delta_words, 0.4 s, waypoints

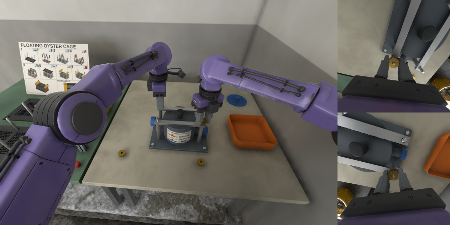R 131 413 404, 0 100 0, 93 0 36, 27. L -36 412 502, 0 100 0, 5 0 -100, 27. Base. Camera 556, 0 68 74, 100 0 0

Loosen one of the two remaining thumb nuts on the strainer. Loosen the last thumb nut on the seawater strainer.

R right 0 ccw 3 close 27 L away 1 ccw 4 close 27 B500500500
